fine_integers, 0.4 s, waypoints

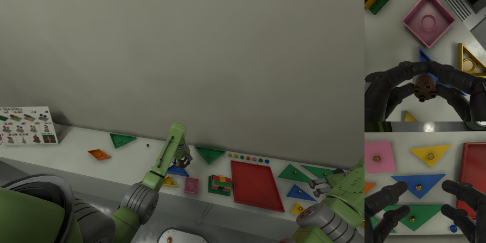R 417 -599 175, 1 0 -100, -1 100 0, 43, tips 19 -30 147, 18 29 146, -18 29 146, -18 -29 146. L 458 71 127, -14 -14 -98, -72 70 0, 0, tips 18 8 141, 18 -2 139, -18 -20 146, -18 20 146. Base. Camera 114 13 817, 71 13 -70, 18 -98 0
41669,-59949,17481,-133,31363,60,4303,1860,-2968,14660,1842,2934,14620,-1842,2922,14626,-1842,-2945,14645,45798,7109,12748,11506,-27170,1143,0,1790,836,14142,1842,-176,13900,-1842,-2046,14567,-1842,2048,14556,0,0,0

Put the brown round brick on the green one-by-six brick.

41673,-59941,17540,-136,31367,62,4349,1860,-2998,14656,1842,2984,14631,-1842,2932,14620,-1842,-2955,14639,44918,2846,14111,2996,-29593,168,0,1799,-344,13452,1842,1378,12905,-1842,1578,12627,-1842,-1566,12623,0,-18,0
